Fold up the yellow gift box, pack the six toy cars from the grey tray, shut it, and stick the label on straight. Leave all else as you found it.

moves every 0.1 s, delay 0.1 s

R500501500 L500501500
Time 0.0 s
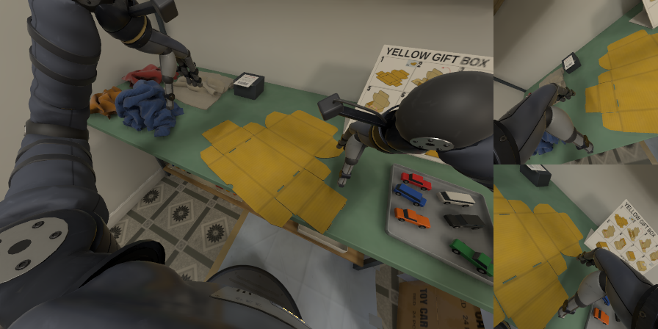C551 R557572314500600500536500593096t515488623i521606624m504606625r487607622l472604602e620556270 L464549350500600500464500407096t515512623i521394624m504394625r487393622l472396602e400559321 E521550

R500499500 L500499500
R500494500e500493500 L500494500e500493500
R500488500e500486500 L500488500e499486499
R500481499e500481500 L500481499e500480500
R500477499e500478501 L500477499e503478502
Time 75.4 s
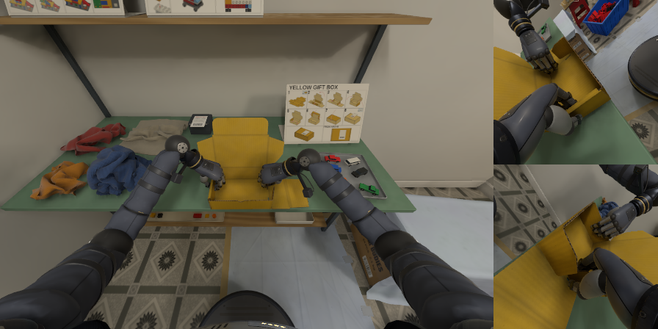C546 R523638358494593536401499487004t516536624i521556626m503554625r488552621l473552609e595609285 L468633350487599506401487499004t516459622i520441624m504440624r488439620l472440609e416612287 E500546

Ri500516500m500512500r500511500
Rt500494500i500516499r500509500l500510500
Ri500511499r500506500l501506499
R499500500t499497501i500510499m500504500r500507501l500507499
R499480496t499494501i500510500m501506500r500509500l500509500
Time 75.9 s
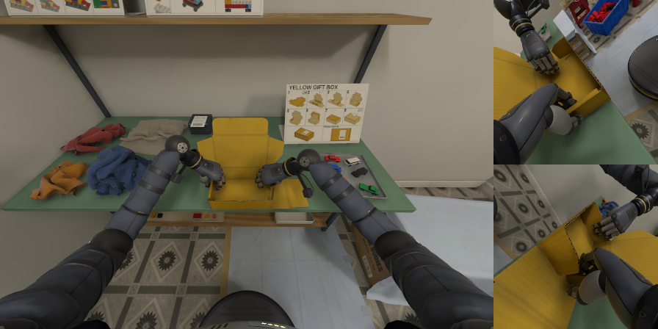C546 R523639357494593535401499487028t515527624i521573624m503567625r488566621l473568609e595609285 L468633350487599506401487499004t516460622i520441624m504440624r488439620l472440609e416612287 E500546

R499458491i500503500l500507500
R495450485499504502500i500497501l500504500
R489455481498509504500i500494501
R478472477497516508500 L498503496499500498500
R469489475496522511500 L498502492499500495500
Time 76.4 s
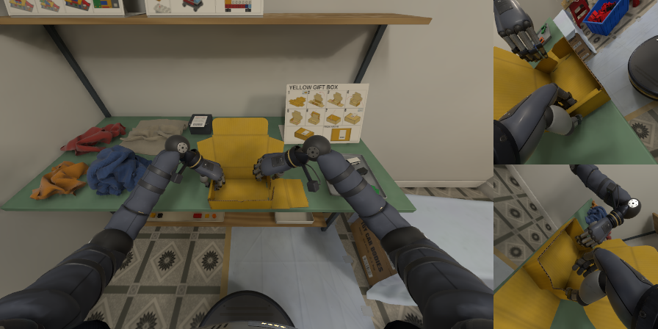C546 R520617350494594535400495496036t515521625i521574625m504572625r488573621l473575609e598605287 L468633350487599506401487499004t515460622i520441624m504440624r488439620l472440609e415612287 E500546

R465498473496525513500 L498502489500500493500e497509486
R464499472497526513500e476530479 L499502488500501493500
R464499472496526513500e467533477 L499501488500501493500
R465498473496526513500e460532476 L499501489500501494500
R465498473496526513500e454531472 L499501494500500496500
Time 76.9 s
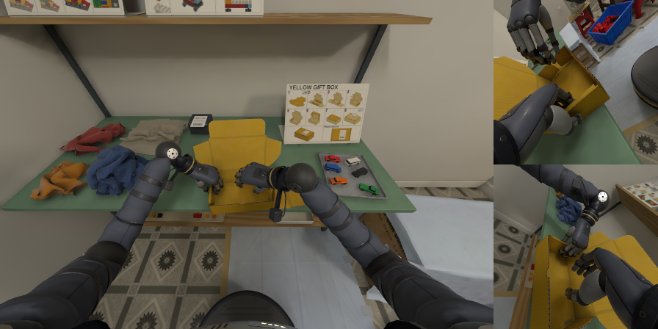C546 R500615334486594532416472546036t515521625i521572625m504572625r488573621l473575609e583622275 L467633344500600506400500500003t516459622i520440625m504441624r488440620l472440609e413616279 E500546

R464499473497526513500e455525475
R458504479497523512500e461513489
R452509485497520510500e460507495 Lt502475488r500501500
R451517491498516507500e457507488
R456522494499512506500e460508482
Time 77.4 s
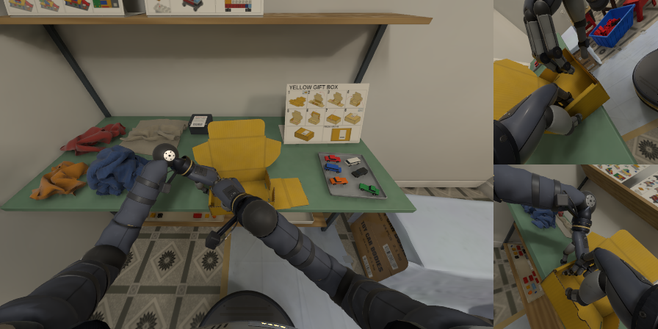C546 R479617324480592533446462575036t515521625i521572625m504572625r488573621l473575609e565629268 L467633343501600505400501500003t516459622i520440625m504441624r488440620l472440609e413616278 E500546

R473516497500507503500e477505487
R491507499500502501500
hold
hold
hold
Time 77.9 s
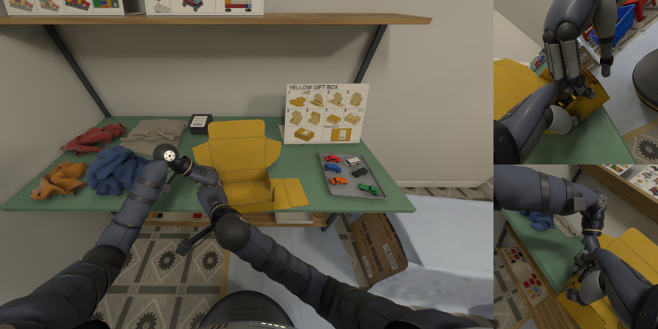C546 R469622323480592534454460579036t515521625i521572625m504572625r488573621l473575609e554631263 L467633343501600505400501500003t516458622i520440625m504441625r488440620l472440609e413616278 E500546

hold
R501500499 L500501499
R501499498 L500501497
hold
hold
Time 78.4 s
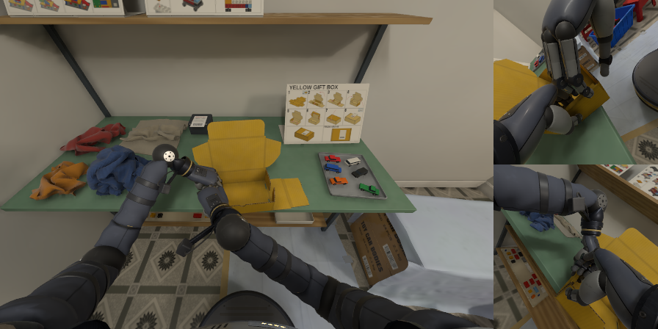C546 R469621322480592534454460579036t515521625i521572625m504572625r488573621l473575609e554631263 L467633342501600506400502500003t516458622i520440625m504441625r488440620l472440609e413616278 E500546

hold
R499501500500501500500 L500502500500504500500
L500501500500507500500
R499501500501501500500 L500501500500508500500
R499501500 L500501500500508500500t500476487r500501500
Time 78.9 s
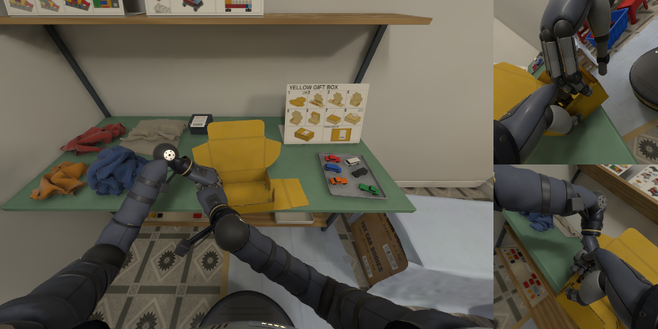C546 R469621322480592535454460580036t515521625i521572625m504572625r488573621l473575609e554631263 L467633343502600505400502506003t517458622i519439625m504441624r488441620l472440609e413616279 E500546

hold
R500501500500501501500 L501501500500502500500
hold
R500501500500500500500
R501502500500499500500 Lt499479490i501517494m500506497r500501500
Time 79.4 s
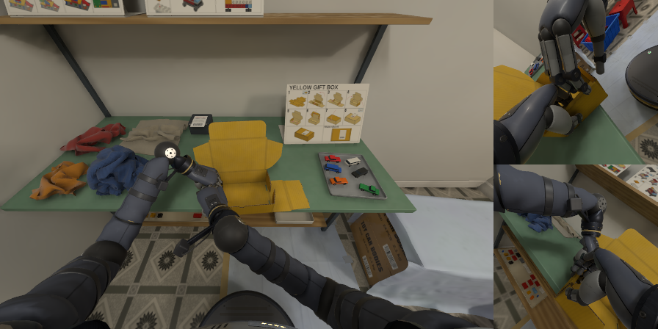C546 R469621323480591535456459580036t515521625i521572625m504572625r488573621l473575609e553631263 L467633343503600505401502512003t517458622i519439625m504441624r488441620l472440609e413615281 E500546

R504507500500495500500 Lt497487494i501513495m500504498r500500501
R507512501500491500500 Lt496492497i501510497m500502499r500499501
R507513501500492500500 Lt495495498i500508497m500501499
R504512501 Lt495497499i500506498m500500499
R502515501 Lt496498499i500505499l500499500
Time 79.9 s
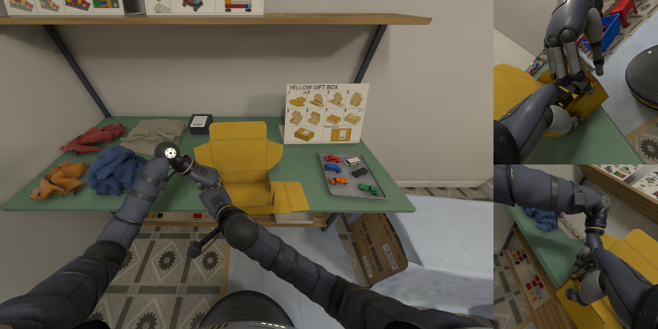C546 R471624323476591534448458575037t515521625i521572625m505573625r488573621l473575609e560631264 L467633343502600505401502512005t516460623i521439625m504441624r488441621l472440609e413615281 E500546

R502518502m499499501 Lt497499499i500504499m500499500
R502522503 L499502501m500499501
R502524503 Lt499498500
R502523503m499497504 Lt500499500i500504499m500501500
R502522504m499495504 L499502502i500503499m500501500
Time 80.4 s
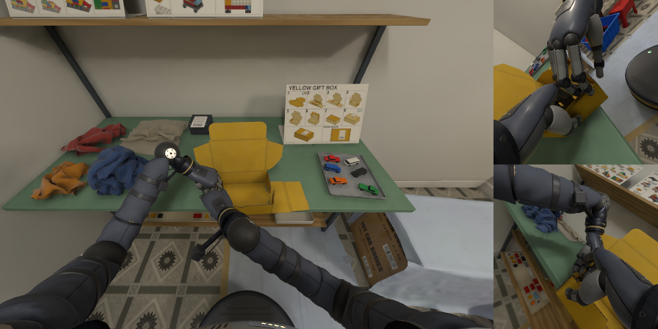C546 R471626324474589537448455573038t515521625i521572625m504576622r488573621l473575609e562632263 L467633343502600506401502512008t514462623i521439625m504440625r488441621l472439609e413615281 E500546

Rm499494504 Li500501500
Rm499494505 Lt500501500i500499500m500499500r500499500l500499500
Rm499494505 Lt500502500i500498500m500497500r500497500l500498500
R502523504m499494505 Lt500504500i500497500m500495500r500496500l500496500
Rm499494504 Lt500504500i500496500r500496500l500495500
Lr500497500
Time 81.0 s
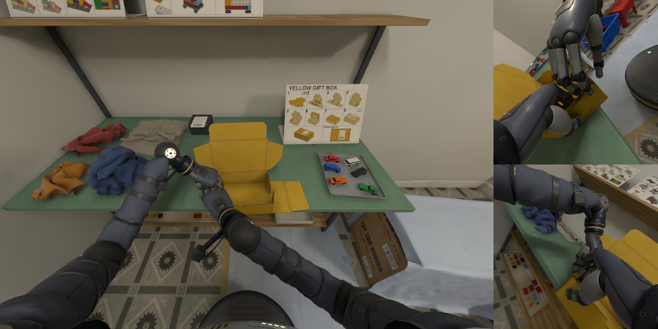C546 R471625324473589538449454572037t515521625i521572625m504575625r488573621l473575609e562632263 L467633343502600506401502512013t514464623i521436626m504436625r488438621l472437609e413615282 E500546

Rm499493503 Lt500504500m500499500r500497500l500496500
Lt501505501
Rm500492503 Lt501505501m500499500r500498500
hold
Rm500492502
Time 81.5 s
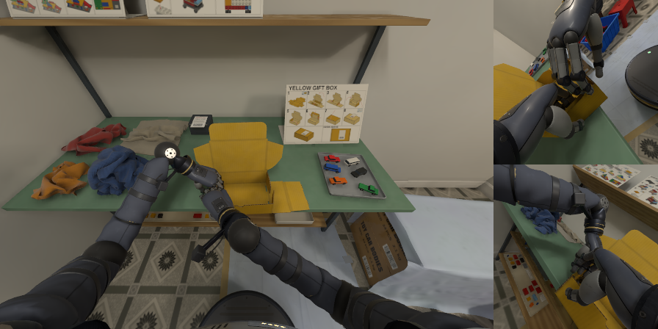C546 R471625324473588538449453572037t515521625i521572625m504574626r488573621l473575609e563632263 L467633343502600506401502512022t515471624i521433626m504435625r488434621l472432609e413615282 E500546

Lt500501500
Rm499491501
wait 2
Rm500491501 Li500501500
L499504504
L499504505
L499504505
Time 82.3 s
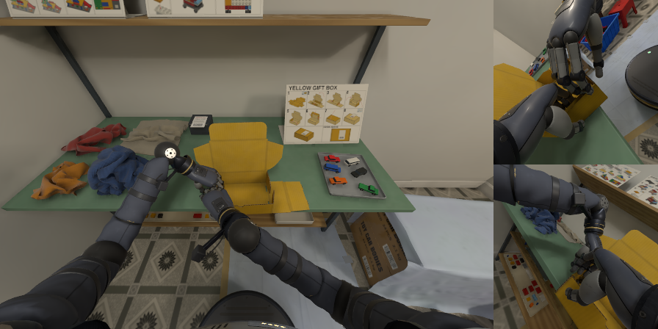C546 R471625324473588538449453572037t515521625i521572625m504574626r488573621l473575609e563632263 L467633343502600506401502512023t515472624i521434626m504434625r488433621l472432609e413615282 E500546

Rm500490501
Rm500490500
hold
hold
R501516503494502496500
R499504500494503496500 L500503503t500502501i500498500m500498501r500498501l500498501
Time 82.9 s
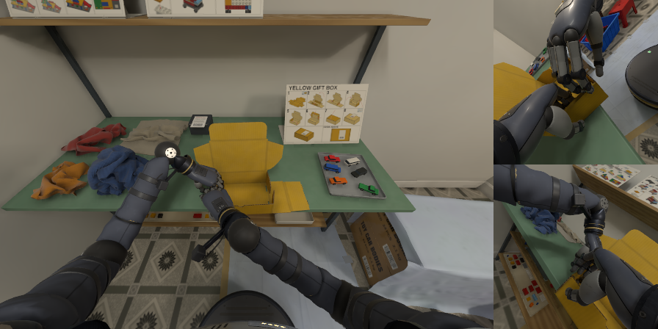C546 R471625324473589538449454572037t515521625i521572625m504574625r488573621l473575609e563632262 L467633344502600506401502512023t515472624i521434626m504434625r488433621l472432609e413615282 E500546

R498492498494503497500 Lt500507501i500494500m500494501r500494501l500493501
R498482497496503498500t500499500i500501500r500501500l500501500 Lm500494500r500494500
R513478496497506499500t500492500i500508501m500508500r500508500l500507500e492497507 L500489499
R536483497496509499500m500512500 L500471497
R551493500494516498500i500506500m500514499l500506500 L500461497e489482514
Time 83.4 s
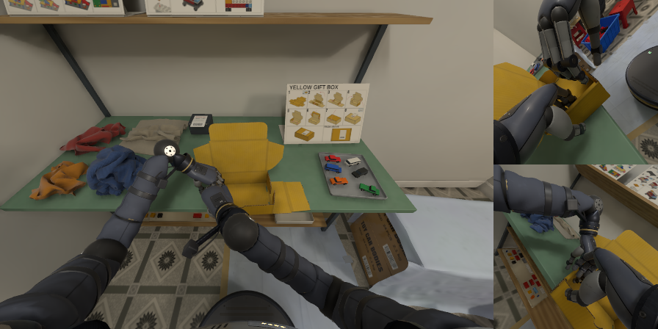C546 R475617321479592534453460579041t515518625i521577626m504569626r488577621l473579609e557631264 L467630343503600505401502512035t514478625i521428626m504428625r488427621l472425610e413614282 E500546

R555503503492523497500 L502460498e485477516
R554509503492526497500 L509470499500497501500e489479515
R553512503492526497500 L521483499501494502500e501489512
R547523502493520497500 L532499501502491503500e512500508
R538537500496512498500 L537512504503490503500
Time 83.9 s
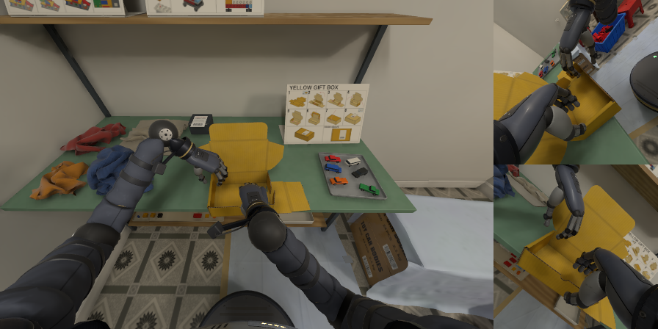C546 R504620322495596527488473596052t514513625i521580625m504580625r488581621l473582609e562633258 L473614342500600507400499506036t514479625i521428626m504428625r488427621l472425610e409605289 E500546

R524533496498506499500 L527527505502492502500
R510516490 L512538502
R501503487 L501544500
R499501487 L498545500
R503489497 L499538500
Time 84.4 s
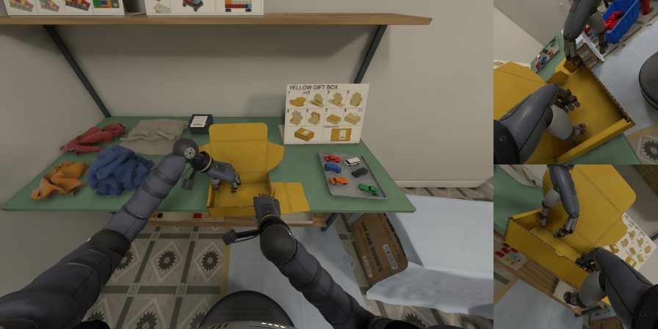C546 R512629318498597524495476597052t514513625i521580625m504580625r488581621l473583609e571634247 L482631344496600508400497497036t514479625i521428626m504428625r488427621l472425610e415611287 E500546

R508473509 L501527500
R520472516499501500500 L500520500
R535484515498501499500e515495516 L499518500
R543498513498501499500e529495503 L498520500i500497500
R543508513498502500500e533496492 Lt501500499i500496501
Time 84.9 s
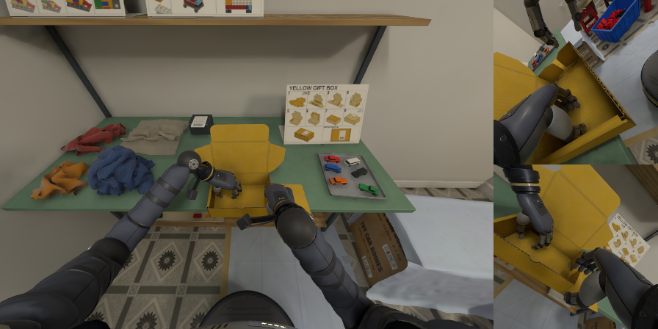C546 R523619323499597523496477597052t515513625i521581625m504580625r488581621l473583609e571633255 L483639345499600510400499497035t514479625i521431624m504428625r488427621l472425610e415615283 E500546

R529524511
R512539507 L496519501i500494502
R502535503
R499517501 Lt501495500i500497502m500501500
R499505502 Lt501491499i500500501m500502500
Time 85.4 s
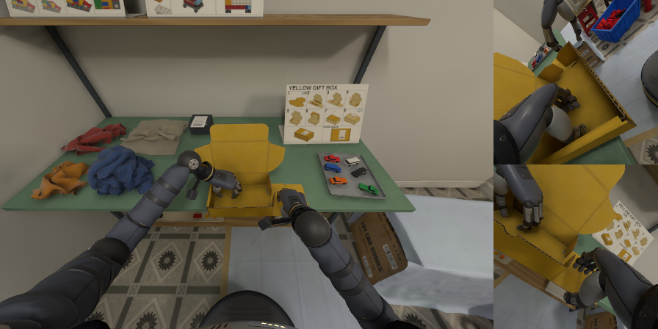C546 R533632326499598521498479598052t515513625i521581625m504580625r488581621l473583609e584632245 L483639345499600510400499497036t514480624i521431624m504428625r488427621l472425610e415615284 E500546

R499502503499500500500 Lt502489499i500501501
hold
R500502503 Lt502492499
Lt501496500i500500501
Lt501498500i500499501m500499500
Li500498501
R499503505 Lt501499500
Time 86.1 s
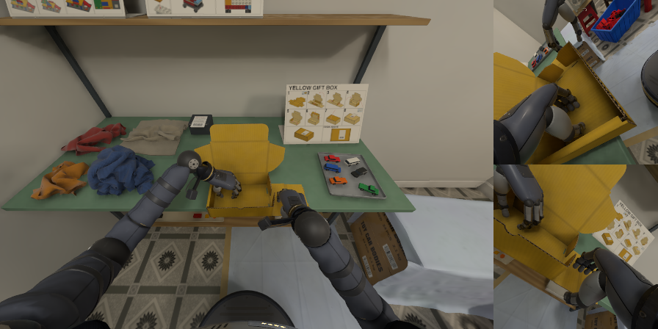C546 R533632326499598521498479598052t515513625i521581625m504580625r488581621l473583609e584632244 L483639345499600510400499497031t514477624i521431624m504429625r488427621l472425610e414615283 E500546

Lt501500500
Lm500499500
Lt501501500i500497502
Lt501500500
R498502503 Lt501498500i500498502
R486503508499501500500
R472503513 Lm500501500
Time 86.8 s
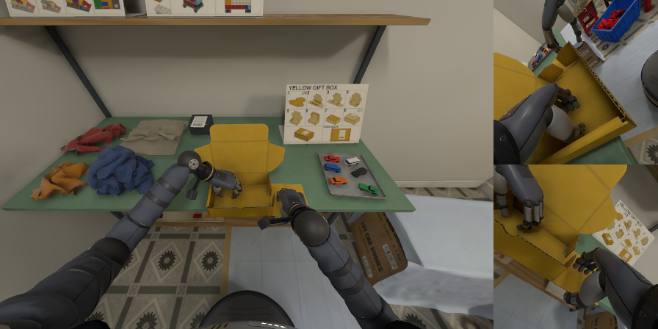C546 R533632327499598521498479598052t515513625i521581625m504580625r488581621l473583609e583632245 L483639345499600510400499497032t514477624i521432624m504428625r488427621l472425610e414615283 E500546

R464502507497501500500e471504522 Lt501498500
R465501496495501500500e480500524 Lt501499500
R471501485494500499500e484500516 Lm500499500
R477501479493500500500e482502505 Li500497501
R486501484 Lt501500500
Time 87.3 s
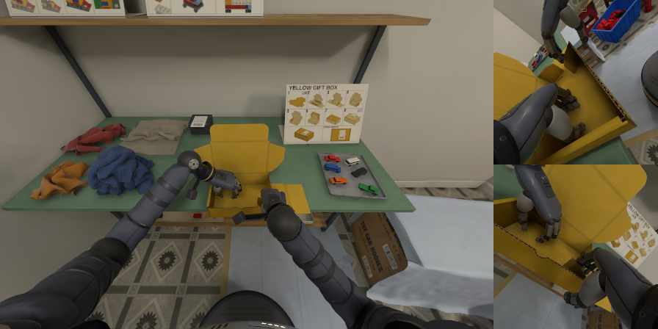C546 R517631325500599515499485599052t515513625i521581625m504580625r488581621l473583609e571633255 L483639345499600510400499497032t514477624i521432624m504429625r488427621l472425610e415615283 E500546

R496502497i500499500
R510504514502499500500 Lt501498500m500501500
R522504527506499500500 Lt501496500i500500502
R534504525507500500500e527497489 Lt501495500m500502500
R541504514505500500500
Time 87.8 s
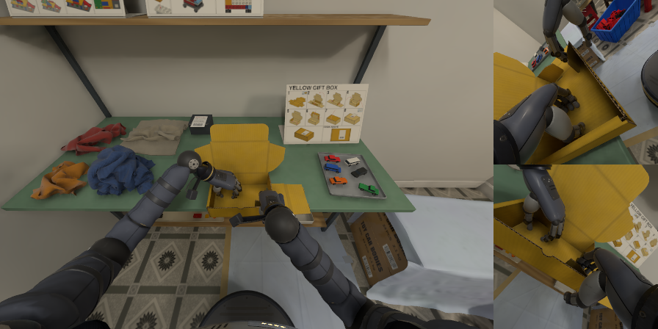C546 R518631326500599516499484599052t515513625i521581625m504580625r488581621l473583609e573633255 L483639345499600510400499497032t514477623i521431623m504428625r488427621l472425610e415615283 E500546

R542502505503500500500 Lt501496500i500499501
R540499503502499500500t500504500i500497500m500497500r500497500l500497500 Lt501498500i500498501m500499500
R531499504501489501500t501511500i500489500m500489500r500489500l500489500 Lt501500500
R521499505502477501500t501509499i500496500m500498500r500494500l500495500 Li500497501
R515499505503471502500t500501500i500498500m500499500r500499500l500499500 Lt501501500
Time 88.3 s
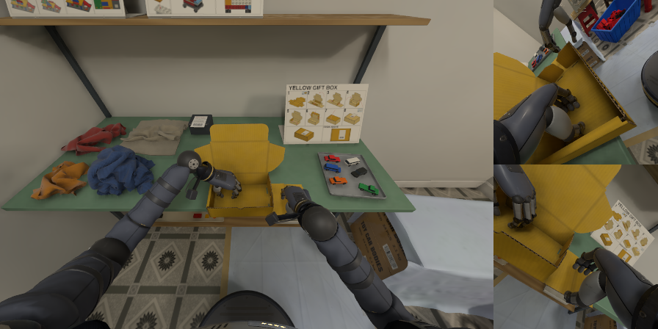C546 R538631329498598522492478597045t515517625i521577625m504576625r488577621l473579609e592628246 L483639345499600510400499497030t514475624i521431624m504429625r488427621l472425610e415615283 E500546

R514499505503470503500t500501500i500498500m500499500r500497500l500497500
R514500505503469503500t501514497i500490498m500493499 Lt501501501
R514499505503469503500t500502500i500498500m500498500r500498500l500499500 Lt501500501
R513499506503471504500t500504499i500498500m500499500r500498500l500499500 Lt501499500i500498502
R513500507503472504500t499495501i500502501r500500501 Lt501500500
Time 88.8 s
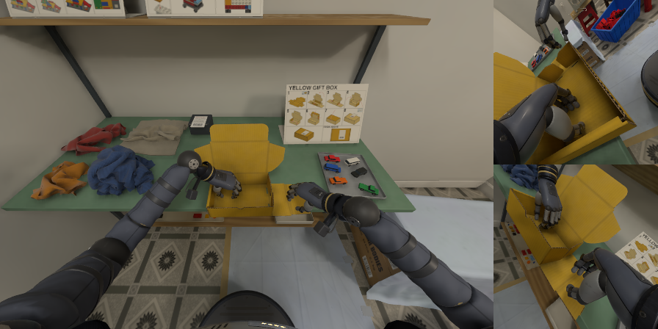C546 R546629330482596522443472577025t516529623i521568624m504571625r488571621l472573609e622606245 L483639345498600510400499497031t514476624i521431623m504429625r488427621l472425610e414615283 E500546

R514500507502473503500t500504500i500498500m500499500r500499500
R515500507502473503500t501512497i500494498m500496499e505489511 Lt501501501i500497502
R515502506503473505500t501516496i500492498m500495499e494508510
R515505504504472508500t499494501i500502501m500499501
R519511501504473512500t499488503m500501501
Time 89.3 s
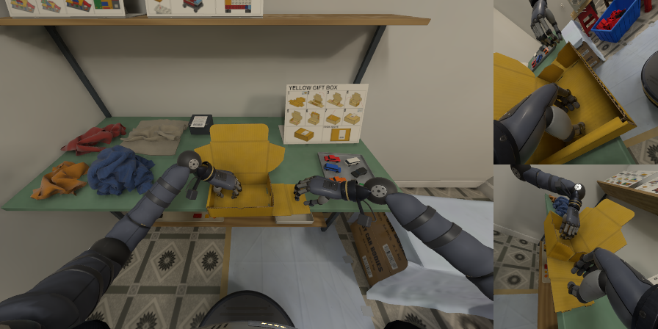C546 R553628332467593514415464539015t516536622i521564624m504568624r488570621l472572609e629593251 L483639345499600510400499497031t514476624i521432624m504429625r488427621l472425610e415615283 E500546

R523518498504476518500 Lt501502500
R523528496503481521500
R520539497502485519500
R507536498500490512500
R490520501499495505500
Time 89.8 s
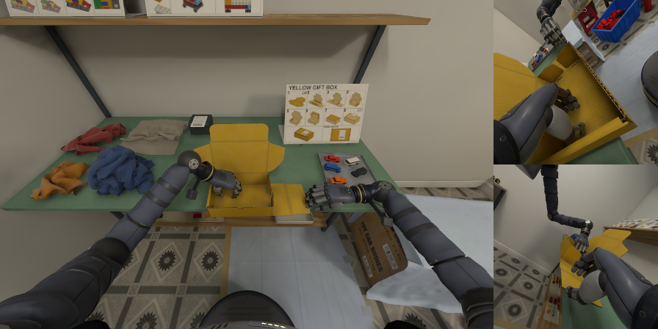C546 R564637330436577503423436502030t515524625i521569626m504569625r488570621l472572609e619606256 L483639345499600510400499497031t514477624i520433624m504429625r488427621l472425610e414615283 E500546

R479507502 Li500495502
R476503503
R481493504
R489476507
R493465510e508489506
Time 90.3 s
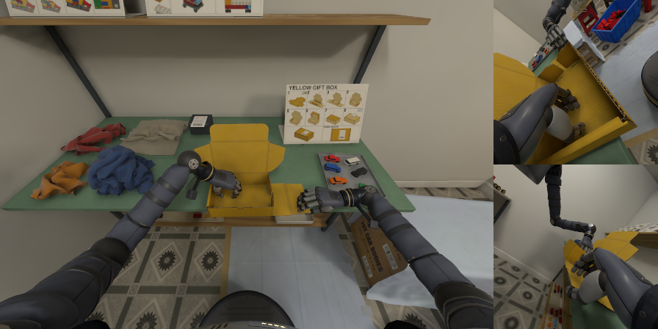C546 R556640330433574499426433499030t515524625i521569626m504569625r488570621l472572609e614610258 L483639345499600510400499497031t514476624i521432624m504429625r488427621l472425610e414615283 E500546

R490463514500500501500e505489511
R486464516
R481466518t499502500
R476469517499500501500t499502499
R472472516499500502500t499503499
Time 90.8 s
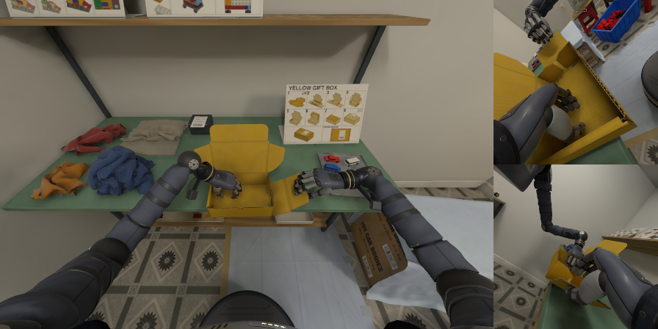C546 R548618337432574499426432499032t515523625i521569626m504569625r488570621l472572609e615606267 L483639345499600510400499497031t514477624i521432624m504429625r488427621l472425610e414615283 E500546

R468476514500500503500
R465481514500500503500
R462486514500501503500t499503500
R460490514e482503520
R461497512500500502500e482504517
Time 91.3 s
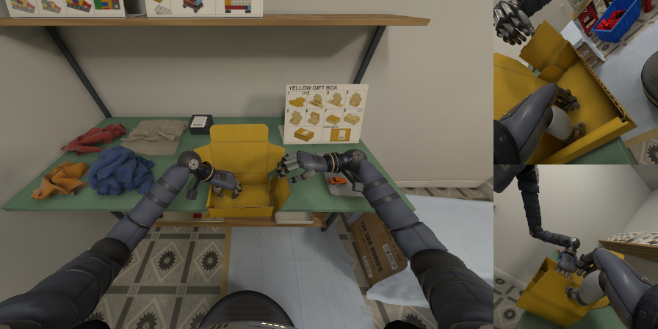C546 R532607342429571499429429499030t515524624i521569626m504569625r488570621l472572609e608608275 L483639345499600510400499497031t514477624i521432624m504429625r488427621l472425610e414615283 E500546

R464504507500500503500e482507511
R472512504
R480519503500501499500
R492524503500500494500t500500499
R506526503500500488500t500498500
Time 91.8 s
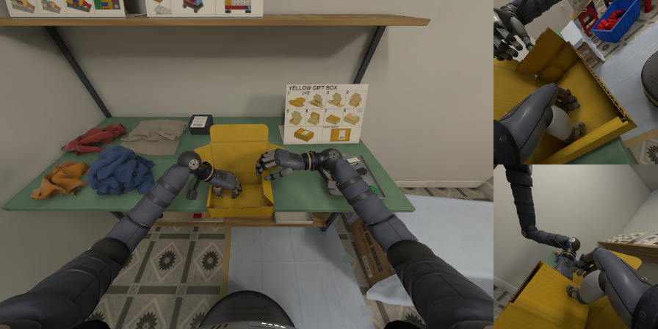C546 R516608345428569500431428499027t515528624i521569626m504569625r488570621l472572609e600610280 L483640345499600510400499497031t514477624i520432624m504429625r488427621l472425610e414615283 E500546

R512522503500500487500t500496501
Rt500494501
R501507502499500498500t500494501i500496499
Rt500492501
Rt500491502i500494499
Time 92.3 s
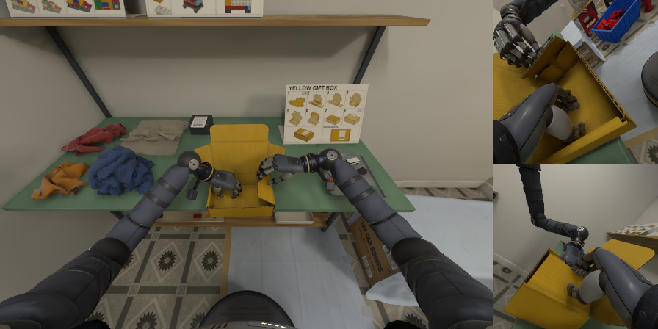C546 R519615345438579500421438499027t515529623i521573626m504569625r488570621l472572609e603608281 L483640345499600510400499497031t514476624i520432624m504429625r488427621l472425610e415615283 E500546

Rt500491502i500493498
Rt500490502i500493498
Rt500490502i500493498
Rt501490502i500493499
Rt500498500i500499500
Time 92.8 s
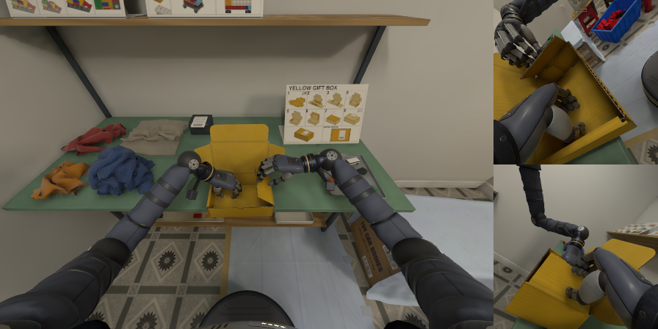C546 R519616345439579500421439499031t515522625i521566624m504569625r488570621l472572609e603608281 L483639345499600510400499497031t514477624i520432624m504429625r488427621l472425610e414615283 E500546

R499505503500500499500t500498500i500504501m500502500r500501500l500501500
R497505502500500488500t500499500i500505501
R496504501499500475500t500497500i500505501m500503500r500502500l500502500
R497502502500500473500t500499500i500504501
R498503502500500478500t500499499i500505500m500503500r500503500l500503500
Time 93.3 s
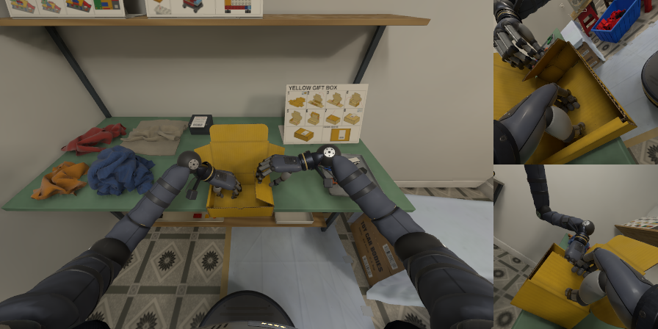C546 R519617344454589500411454499036t515520625i521570625m504571625r488571621l472573609e604603285 L483639345499600510400499497031t514477624i520433624m504429625r488427621l472425610e414615283 E500546

R499506502500500483500t500499500i500505500r500503500l500503500
R501508503500500486500i501505500m500502500r500503500l500503500
R502510503502500494500t500497500i501505500m500503500r500504500l500504500
R503511502505500502500t500497500i500504500m500503500l500504500
R504512502504500506500t500496500i500505500m500505500r500504500l500505500
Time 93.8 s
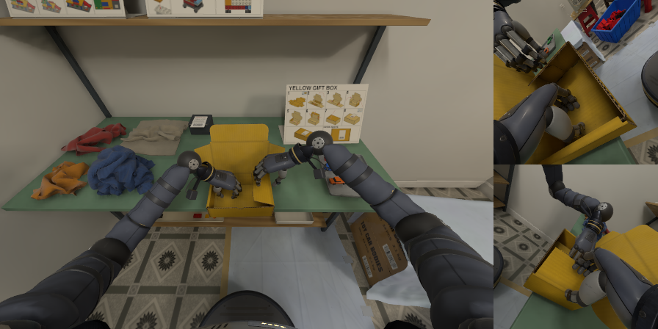C546 R520618344481598502402481499043t515518625i522578626m504575625r488576621l472578609e604596291 L483639345499600510400499497031t514476624i520432624m504429625r488427621l472425610e415615283 E500546

R505511502502500507500r500503500
R504512503500500508500t500495500i500504499m500504500r500505500l500504500
R503515503499500508500t501498500i500500499m500502500r500502500l500501500
R502517503499500506500i500499500
R500518503i500497501m500499500e500505495
